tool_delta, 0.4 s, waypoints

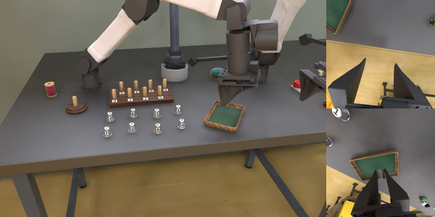R 175 384 676, 15 98 -9, 41 2 91, 22. L 374 315 578, -4 100 -2, 99 4 9, 75. Camera 430, 0 52 86, 100 0 0

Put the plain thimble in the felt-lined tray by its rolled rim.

R506494530500499500499 L500500500
